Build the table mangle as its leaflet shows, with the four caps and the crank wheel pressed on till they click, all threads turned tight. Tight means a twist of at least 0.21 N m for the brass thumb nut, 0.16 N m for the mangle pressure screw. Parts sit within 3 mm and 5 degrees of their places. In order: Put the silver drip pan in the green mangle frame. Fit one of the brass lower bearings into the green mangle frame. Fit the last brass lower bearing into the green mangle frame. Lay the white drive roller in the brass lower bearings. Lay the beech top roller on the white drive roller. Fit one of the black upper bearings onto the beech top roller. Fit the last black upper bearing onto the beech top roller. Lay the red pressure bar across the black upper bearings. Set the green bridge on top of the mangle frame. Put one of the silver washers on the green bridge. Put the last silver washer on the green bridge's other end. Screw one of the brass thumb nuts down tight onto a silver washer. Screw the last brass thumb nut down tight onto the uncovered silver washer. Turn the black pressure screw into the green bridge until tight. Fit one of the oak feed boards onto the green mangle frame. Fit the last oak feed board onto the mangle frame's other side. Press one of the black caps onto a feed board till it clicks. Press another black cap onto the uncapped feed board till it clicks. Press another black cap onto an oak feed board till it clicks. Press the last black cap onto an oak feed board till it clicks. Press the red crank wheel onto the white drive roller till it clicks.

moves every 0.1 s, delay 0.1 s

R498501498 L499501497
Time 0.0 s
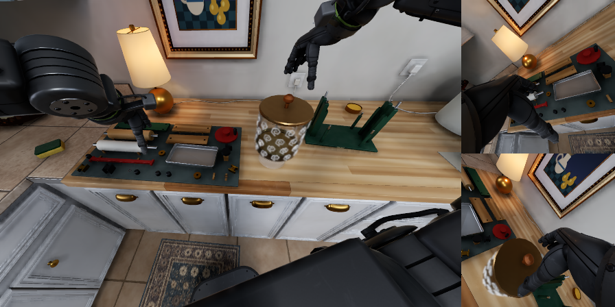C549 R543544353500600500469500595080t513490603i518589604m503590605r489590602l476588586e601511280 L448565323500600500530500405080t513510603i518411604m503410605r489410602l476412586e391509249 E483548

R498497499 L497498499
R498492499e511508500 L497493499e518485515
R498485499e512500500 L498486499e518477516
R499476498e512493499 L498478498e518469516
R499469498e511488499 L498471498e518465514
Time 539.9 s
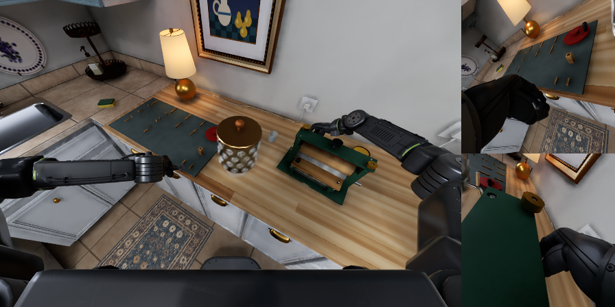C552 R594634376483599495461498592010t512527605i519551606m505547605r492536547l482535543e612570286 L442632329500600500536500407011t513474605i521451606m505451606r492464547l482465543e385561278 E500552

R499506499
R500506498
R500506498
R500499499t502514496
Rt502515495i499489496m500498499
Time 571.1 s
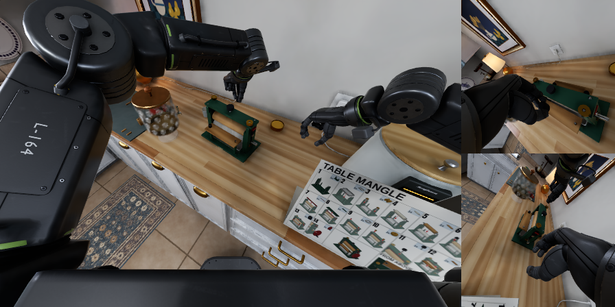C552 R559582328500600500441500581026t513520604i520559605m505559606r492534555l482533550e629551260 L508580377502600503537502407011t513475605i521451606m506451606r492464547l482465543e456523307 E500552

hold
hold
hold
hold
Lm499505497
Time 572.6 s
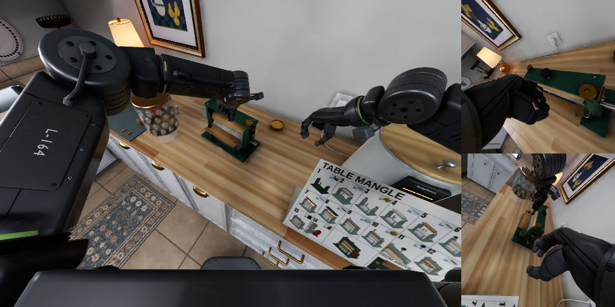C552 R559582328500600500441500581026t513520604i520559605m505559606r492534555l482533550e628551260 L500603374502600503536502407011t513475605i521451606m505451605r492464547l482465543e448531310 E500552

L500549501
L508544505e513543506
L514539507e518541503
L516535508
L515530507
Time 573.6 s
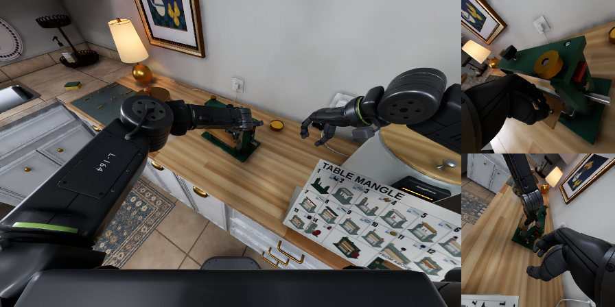C552 R559582328500600500441500581026t513520604i520559605m505559606r492534555l482533550e628551260 L506631379502600502536502407011t513475605i521451606m505452605r492464547l482465543e456557313 E500552

hold
L499500498501500499500t502484495m500504498
L499502498502500497500
L498504498503500496500
L497504499504500496500
L497505498504500496500e491510500
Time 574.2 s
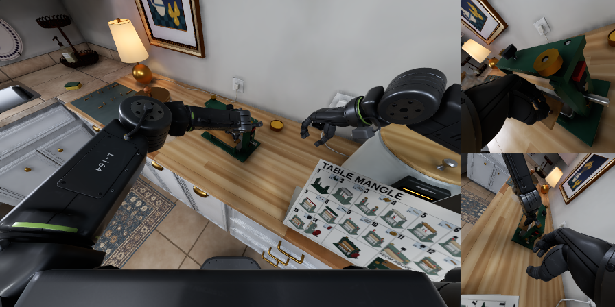C552 R559582328500600500441500581026t513520604i520559605m505559606r492534555l482533550e628551260 L506632379505600505536503407011t513475605i521451606m506451605r492464547l482465543e455557313 E500552

L498505498505500495500e490511500
L498506498504500496500e493512500
L498506499
L499506499
L499507499
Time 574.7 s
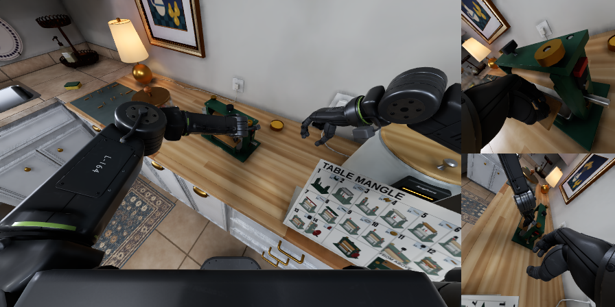C552 R559582328500600500441500581026t513520604i520559605m505559606r492534555l482533550e628551260 L506634379509599510536506407011t513475605i521451606m506451605r492464547l482465543e452561313 E500552

L499506499
L499506498
L499506498
L499504499
hold
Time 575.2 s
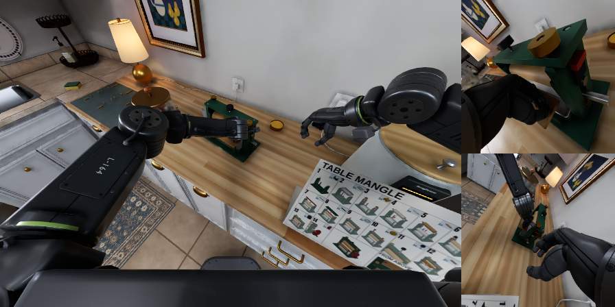C552 R559582328500600500441500581026t513520604i520559605m505559606r492534555l482533550e628551260 L506637379510599510536506407011t513475605i521451606m506451605r492464547l482465543e452563313 E500552

hold
Lt503482495i497513495m500504499
L499502499t503480493i496514494m499505498
L499504499m499506498
L498505499
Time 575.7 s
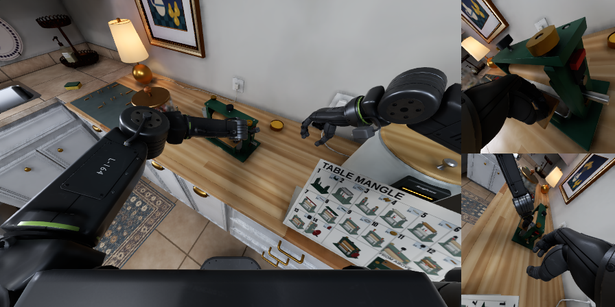C552 R559582328500600500441500581026t513520604i520559605m505559606r492534555l482533550e628551260 L506637379510599510536506407011t512475605i520451606m505451605r492464547l482465543e453563313 E500552

L498507498t504480493
L498508499
L498509499
L498508499
L498508499500500500500
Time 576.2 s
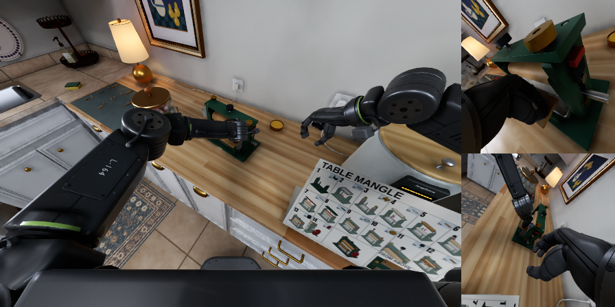C552 R559582329500600500441500581026t513520604i520559605m505559606r492534555l482533550e628551261 L506638379510599511536506407010t512474604i518450606m505452605r492464547l482465543e453564314 E500552

hold
L499500500t502479492i500512495m500508495
hold
hold
hold
hold
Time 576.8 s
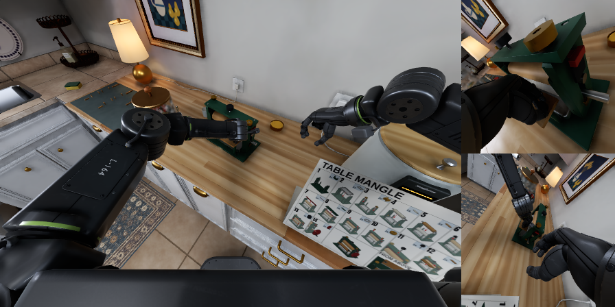C552 R559582329500600500441500581026t513520604i520559605m505559606r492534555l482533550e628551261 L506638379510599510536506407009t512474604i521451605m505452604r492464547l482465543e453564313 E500552

hold
L498499499
L498497499
Lt504479492m499508496
hold
